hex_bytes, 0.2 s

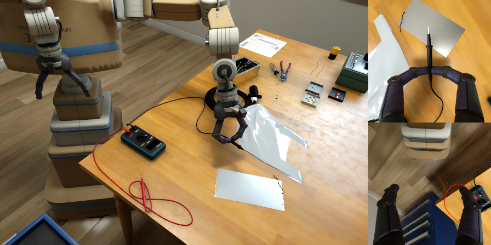R -355 505 659, 0 100 0, 99 0 17, 126, tips 0 -74 146, 0 74 147. L 191 563 539, 23 93 -30, -90 8 -43, 2, tips 0 11 130, 0 -8 131. Camera 647, 5 67 74, 100 -7 0

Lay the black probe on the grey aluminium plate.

8008008008008008000008008008008008008009BE7B493E8948FD61AFFF800800800800800800
